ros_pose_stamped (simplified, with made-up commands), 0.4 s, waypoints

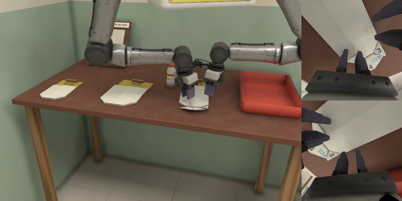R 120 -132 49, 7 10 -99, 74 -68 -2, 23. L 136 -39 40, 6 -22 -97, -94 -35 2, 22. Base. Camera -850 379 516, 87 -22 -43, -25 -97 0
right_pose: {position: {x: 0.1200, y: -0.1324, z: 0.0489}, orientation: {x: -0.914, y: -0.401, z: -0.051, w: 0.035}}
right_gripper: {position: 0.0232}
left_pose: {position: {x: 0.1358, y: -0.0387, z: 0.0403}, orientation: {x: 0.817, y: -0.566, z: 0.087, w: 0.073}}
left_gripper: {position: 0.0218}
base: {forward: 0.0000, left: 0.0000, turn_left: 0.000}

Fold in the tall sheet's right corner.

right_pose: {position: {x: 0.0327, y: -0.1222, z: 0.0468}, orientation: {x: -0.980, y: -0.201, z: -0.001, w: 0.002}}
left_pose: {position: {x: 0.2080, y: -0.1034, z: 0.0432}, orientation: {x: 0.792, y: -0.603, z: -0.015, w: 0.092}}
left_gripper: {position: 0.0134}
base: {forward: 0.0000, left: -0.0001, turn_left: 0.000}
